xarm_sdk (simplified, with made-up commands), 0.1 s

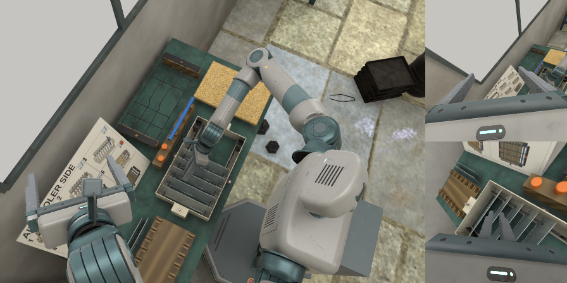R 464 -66 93, 18 57 -80, 43 -78 -46, 17. L 575 198 848, 66 -44 -61, -69 -68 -25, 128. Base. Camera 308 267 1460, 8 -36 -93, -92 -39 7
right.set_servo_cartesian([463.7, -66.0, 93.3, -150.2, -22.7, 16.1])
right.set_gripper_position(115)
left.set_servo_cartesian([575.5, 197.9, 847.6, -158.2, -48.6, -61.9])
left.set_gripper_position(850)
base.move(0.0, 0.0, 0.0)

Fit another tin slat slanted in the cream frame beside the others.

right.set_servo_cartesian([483.3, -1.0, 100.2, -155.6, -25.1, 29.3])
left.set_servo_cartesian([575.7, 198.1, 847.4, -158.3, -48.7, -61.8])
base.move(-0.1, 0.0, 0.0)
